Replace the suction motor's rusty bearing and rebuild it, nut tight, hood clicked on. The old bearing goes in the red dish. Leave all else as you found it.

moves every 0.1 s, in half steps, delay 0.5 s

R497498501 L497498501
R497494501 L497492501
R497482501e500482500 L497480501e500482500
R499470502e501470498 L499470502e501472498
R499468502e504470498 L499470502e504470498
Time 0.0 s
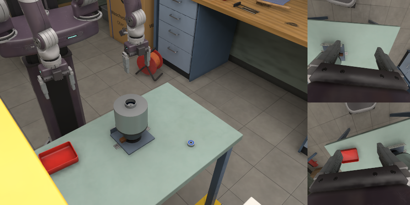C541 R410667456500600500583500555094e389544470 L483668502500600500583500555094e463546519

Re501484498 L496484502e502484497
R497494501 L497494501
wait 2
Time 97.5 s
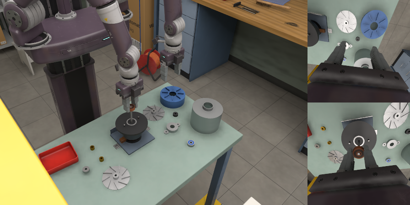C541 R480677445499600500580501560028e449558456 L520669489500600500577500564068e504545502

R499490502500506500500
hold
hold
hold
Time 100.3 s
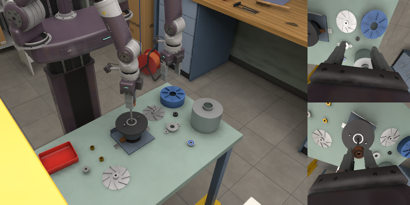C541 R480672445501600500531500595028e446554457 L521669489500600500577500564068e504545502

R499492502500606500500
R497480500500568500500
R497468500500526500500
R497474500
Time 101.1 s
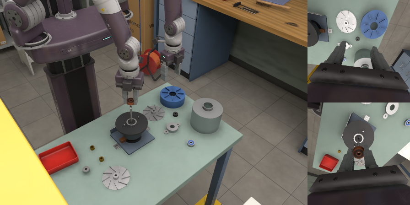C541 R480668445500600500598499482028e445552457 L521669489500600500577500564068e504545502

hold
R496498499500502500500
hold
hold
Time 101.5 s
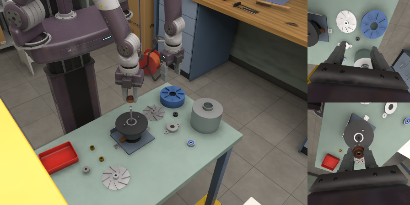C541 R480666445500600500598500481028e444550458 L520669489500600500577500564068e504545502

hold
R469498490500492500500 L509498474500500500497
R441498476500484500500 L521498444
R418498464500480500500 L529498420500500500497
R406498459500478500500 L534498405498500499494
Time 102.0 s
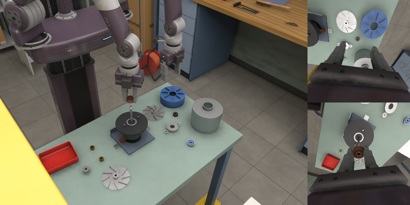C541 R480666445500600500598500480028e444550458 L520669489500600500577500564068e504545502

R400498457500476500500 L536498402
R400498457499474502500e460480461 L538498403500500500496e501520477
R400498460499474502500 L538498403
R402498461499474502500 L538502403498500499496
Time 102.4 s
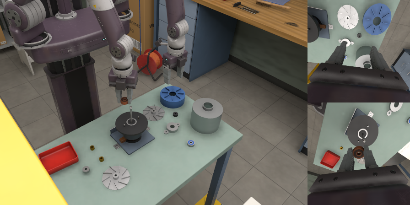C541 R473666442500600500599500488028e441548456 L524669481500600500577500564062e504547499

R402498458499474502500 L536512405
R402500458500474503500e468496478 L535524409e517568452
R402500458500476503500e440496462 L530550425
R402502458500474500500 L521576444
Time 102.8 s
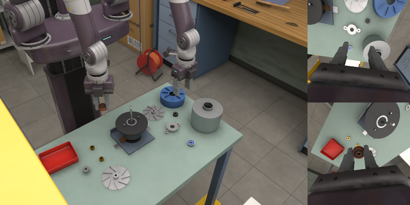C541 R453666433501600500600499505028e432544448 L532669461500600500577500564055e505553491

R403512459500472500500 L512594471
R412528462499470502500 L503600490
R430554472499470502500 L500604500
R452574480499470502500 L500602503
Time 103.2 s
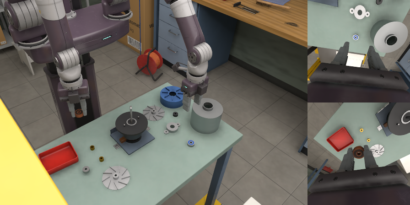C541 R433666424500600500597500524028e421542440 L539672441500600500577500564051e507565481

R472590489499470502500 L500586503
R488596498500472500500 L500564503
R496582502498478499500 L499534504
R499560504498486499500 L499512504
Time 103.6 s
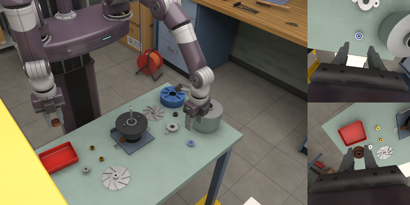C541 R414670415501600500590499543028e408544431 L541692435500600500577500564051e510586476

R500532503498492499500
R500510503e486518551
Re485508555
Re485506555
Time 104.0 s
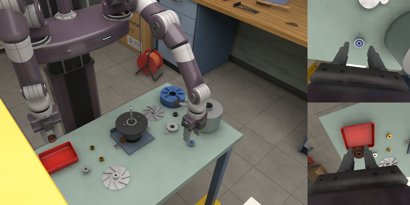C541 R409689413500600501580500560028e406560419 L542709435500600500577500564051e510603476

Re485506555
Re485506555
hold
hold
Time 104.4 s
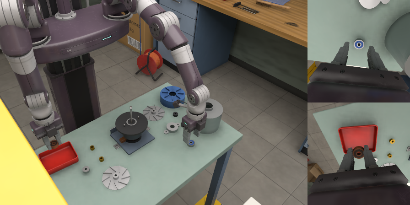C541 R409695413501600500577500564028e407568416 L541709435500600500577500564051e510604476

R500522500 L502516501
R501546498 L502534501
R503562500 L500542503
R503566500 L499534502
R499566502 L499520502
R497558503
R497542503
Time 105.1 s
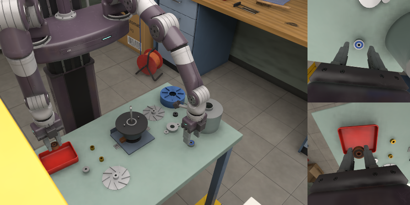C541 R409699413501600500577499564028e407570416 L542712435500600500577500564051e510606476

R500526503
R502512501
hold
hold
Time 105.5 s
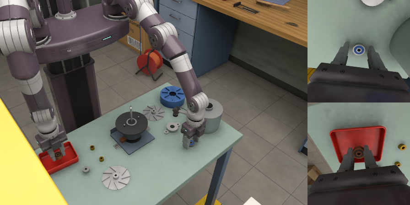C541 R409713412500600500577499564028e409584412 L542718435500600500577500564051e509615477

R499498502500500500515 L500498503500500500460
L500498503500500500460
L499498502500500500460
L497498503500500500490
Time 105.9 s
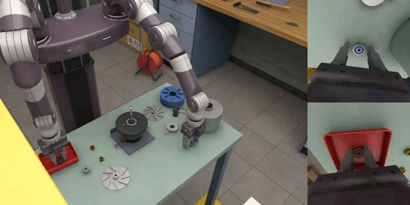C541 R409718412500600500577500564029e409591412 L542718435500600500577500564051e509615477

R499496502 L497492503500500500490
R499480502 L499468504500500500490
R500460503 L502436501
R500442503 L500410503
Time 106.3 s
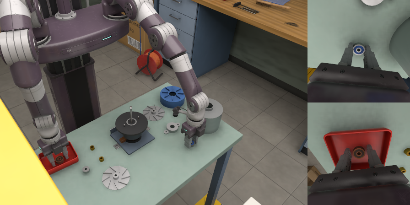C541 R409718412500600500577500564044e409591412 L542718435500600500577500564031e509616477

R500430503 L497396503
R500424503 L497388503
R503422503 L497388503
R509424502 L492390503
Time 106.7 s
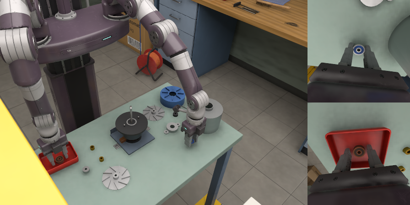C541 R409716412500600500577500564044e409590412 L542714435501600500577500564031e509612477

R514424502 L480394504
R523426501 L457406508
R530430502e525434514 L433424511e480450502
R538434501 L410452516
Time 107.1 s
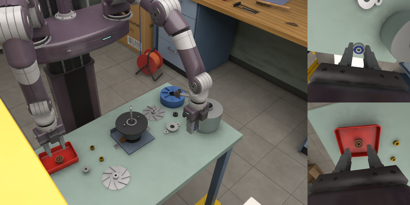C541 R409701412501600500577500564044e408576414 L542693435501600499577500564031e510591476

R544440501 L401474518
R539456504 L413490515
R531470503 L434496512
R527476499500500500500 L447500510
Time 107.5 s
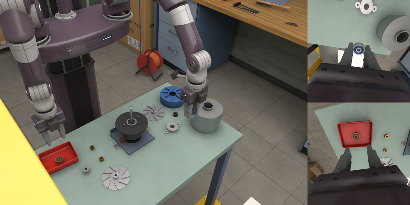C541 R413686412500600499577500564044e409561419 L536673436501600499577500564031e506571478

R526478501 L450498510
R526480504 L433498511
R526480504 L410498516
R519484503 L395498518
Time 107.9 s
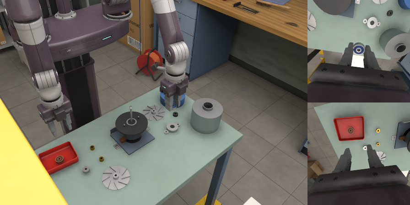C541 R421675413500600500577500564044e415549424 L518668439501600500577500564031e495560479

L392498518
L405498516
L420500513
L447506510
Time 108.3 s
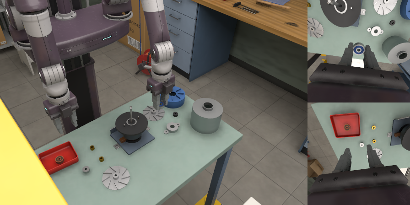C541 R427671412500600500577500564044e417546427 L505668440501600500577500564031e489556479

L472516508
L490514505
L499506502
hold
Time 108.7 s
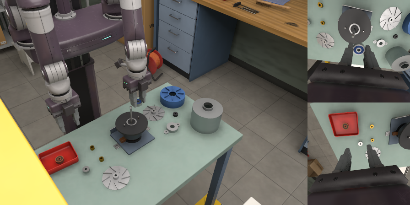C541 R429669412500600500577500564044e418545429 L485668443501600500577500564031e477552479

L499498502
hold
hold
hold
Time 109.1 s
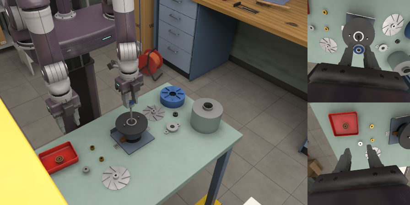C541 R429669412500600500577500564044e418545429 L479671444500600500577500564031e473553478

R502498504
hold
hold
hold
hold
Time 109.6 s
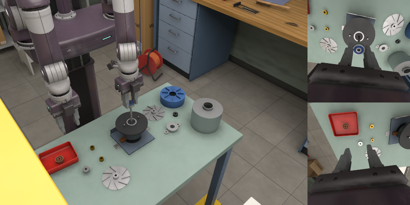C541 R429669412500600500577500564044e418545429 L479671444500600500577500564031e473553478

L500502503
L503504503
L503506503
L500508503
L499508502
L500508503
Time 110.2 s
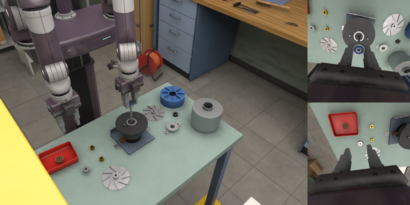C541 R429669413500600500577500564044e419545429 L479671444500600500577500564031e473553478

L500498503
hold
hold
hold
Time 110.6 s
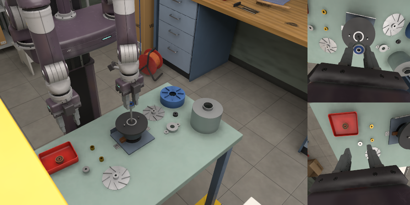C541 R429669413500600500577500564044e419545429 L479673444500600500577500564031e473554477

hold
hold
L500504503
L500508503500508500500
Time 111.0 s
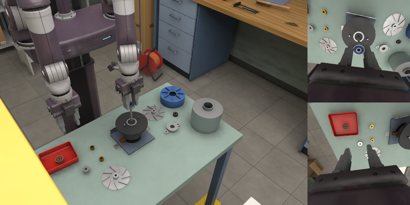C541 R429670413500600500577500564044e419545429 L479673444500600500577500564031e473554477

L500510503500546500500
L500512503500588500500
L500512503500610500500
L500512503500616500500
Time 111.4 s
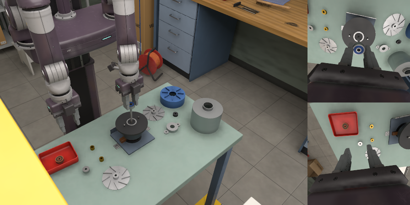C541 R429669413500600500577500564044e419545429 L479673444500600500577500564031e473554477

L500512503500616500500
L500512503500602500500
L500512503500526500500
L500514503500442500500
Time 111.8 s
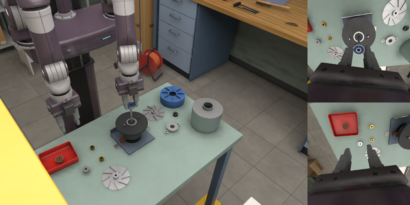C541 R429669413500600500577500564044e419545429 L479673444500600499596500528031e473555477

L500514503500396500500
L500514503500384500500
L500514503500382500500
L500514503500392500500
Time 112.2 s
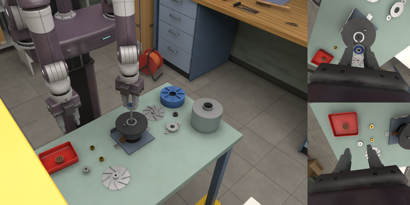C541 R429669413500600500577500564044e419545429 L479674444500600500590500457031e473555477

L500514503500430500500
L500512503
L500512503500494500500
hold
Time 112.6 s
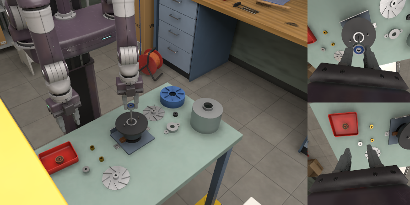C541 R429669413500600500577500564044e419545429 L479674444500600499596500527031e473556476

hold
L500504503
L500500503500498500510
L500498503500498500507
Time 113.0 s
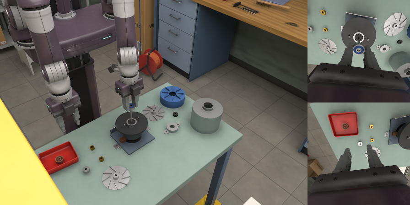C541 R429669413500600500577500564044e419545429 L479675444500600499578500563031e473556476

L500494503
L499482504
L497470503
L497476503
hold
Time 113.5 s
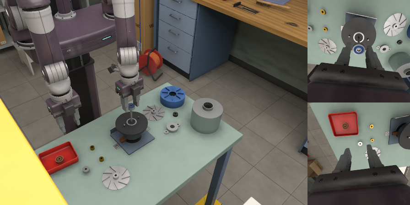C541 R429670412500600500577500564044e419545429 L479675444500600500577500564041e473556476

hold
L502500501502500501475
hold
L500498503500500500500
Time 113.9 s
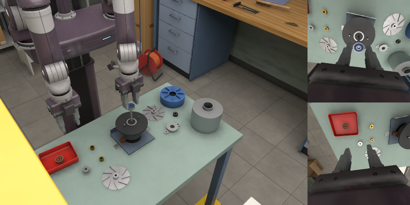C541 R429669413500600500577500564044e419545429 L479671444500600499577500564038e473553478

hold
L497500503
L499512502
L500524503
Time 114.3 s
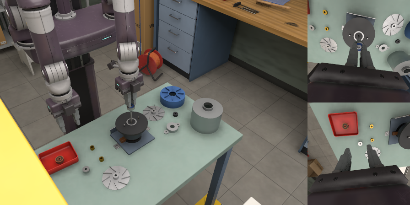C541 R429669413500600500577500564044e419545429 L479671444500600500577500564013e473553478

L500530503
L500536503
L500548503
L500552503
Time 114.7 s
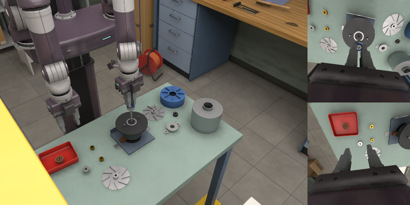C541 R429669413500600500577500564044e419545429 L479671444500600500577500564013e473553478

L500552503
L502552504
L502550504
L500550503
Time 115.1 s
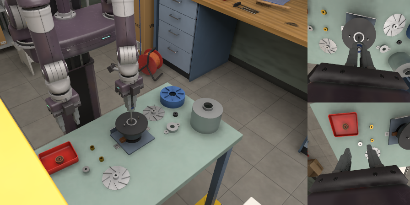C541 R429669413500600500577500564044e419545429 L479675444500600499577500564013e473556476

L500552503
L500552503
L500546503
L502540504
